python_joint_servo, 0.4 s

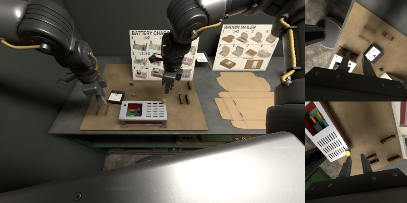R joints 120 22 -109 122 -69 20 125, 439 -150 168, 0 0 -100, 89 -45 0, 28. L joints 119 23 -108 122 -71 20 102, 439 151 167, 0 0 -100, 100 7 0, 36. Torso joints 719. Base. Head -11 55. Camera 121 -14 544, 56 -11 -82, -19 -98 0
right.servo_j([2.093, 0.390, -1.904, 2.122, -1.212, 0.346, 2.184])
right.gripper.move(0.028)
left.servo_j([2.078, 0.394, -1.885, 2.122, -1.233, 0.341, 1.778])
left.gripper.move(0.036)
torso.move(0.719)
base.move(0.000, 0.000, 0.000)
head.move(-0.192, 0.960)

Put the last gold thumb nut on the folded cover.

right.servo_j([2.094, 0.391, -1.904, 2.124, -1.212, 0.346, 2.185])
left.servo_j([1.975, 0.233, -1.919, 1.870, -1.218, 0.303, 1.689])
